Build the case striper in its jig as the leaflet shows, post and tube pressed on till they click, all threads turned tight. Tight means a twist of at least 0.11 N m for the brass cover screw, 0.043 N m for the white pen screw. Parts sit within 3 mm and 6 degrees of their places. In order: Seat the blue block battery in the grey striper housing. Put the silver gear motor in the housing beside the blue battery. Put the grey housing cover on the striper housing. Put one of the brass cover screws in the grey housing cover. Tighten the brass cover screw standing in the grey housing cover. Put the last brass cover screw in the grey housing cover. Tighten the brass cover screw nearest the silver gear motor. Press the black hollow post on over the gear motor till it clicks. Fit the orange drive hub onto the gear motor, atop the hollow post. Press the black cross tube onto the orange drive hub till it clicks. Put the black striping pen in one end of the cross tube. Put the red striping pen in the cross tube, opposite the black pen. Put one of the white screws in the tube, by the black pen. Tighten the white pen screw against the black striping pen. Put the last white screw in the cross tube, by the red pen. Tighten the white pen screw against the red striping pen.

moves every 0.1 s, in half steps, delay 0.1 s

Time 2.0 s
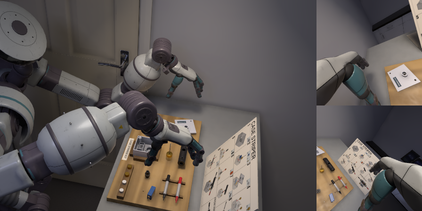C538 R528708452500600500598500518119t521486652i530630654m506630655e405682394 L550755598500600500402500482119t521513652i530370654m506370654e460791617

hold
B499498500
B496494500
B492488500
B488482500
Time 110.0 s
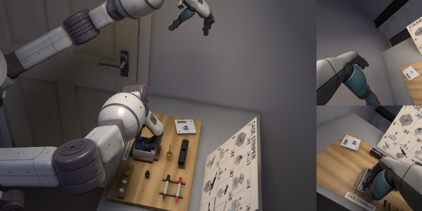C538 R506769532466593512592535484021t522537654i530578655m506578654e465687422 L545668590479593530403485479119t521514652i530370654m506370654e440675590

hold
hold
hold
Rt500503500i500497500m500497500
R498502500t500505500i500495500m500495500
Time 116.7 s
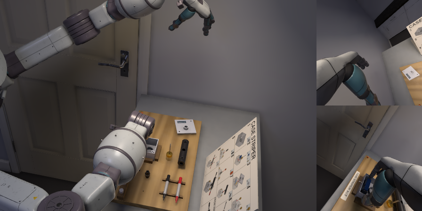C538 R504767527500600508519492598044t521514653i521602655m509554593e458707393 L545668590479593530403485479119t521514652i530370654m506370654e440675590

R500506498500502498500
R500506498
R500504498
hold
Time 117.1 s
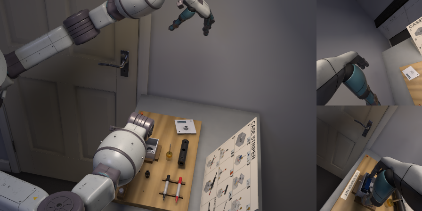C538 R504768527501600508521492598044t521514653i521602655m509554593e458707393 L545668590479593530403485479119t521514652i530370654m506370654e440675590

R500502498498500500500i500499500
hold
hold
R500502502t500501500i500499500
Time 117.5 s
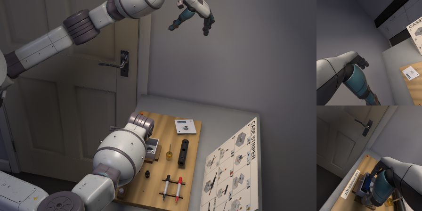C538 R504769526501600507521493598044t521514653i521602655m509554593e458707393 L545668590479593530403485479119t521514652i530370654m506370654e440675590

R501502504t500505500i501500500
R501502504498502500500i500501500
Rt500504500i500501500
Rt500501500i500497500
Rt500506500i500492500m500500497
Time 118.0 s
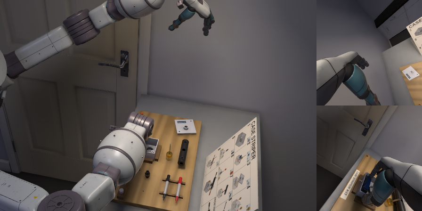C538 R504769527502600506521493597040t521517653i522601654m509554593e459706393 L545668590479593530403485479119t521514652i530370654m506370654e440675590

Rt501512499i501487499m500499496
Rt501514498i501486499m500499496
Rt501516498i502486499m500500496
Ri502486499m500500496
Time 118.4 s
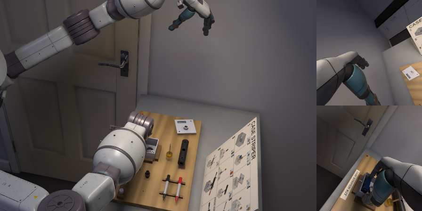C538 R504769527502600506522494597038t521518653i521598654m509553589e459706393 L545668590479593530403485479119t521514652i530370654m506370654e440675590

Rm500500496
Rm500500496
Rm500500496
Rm500500496
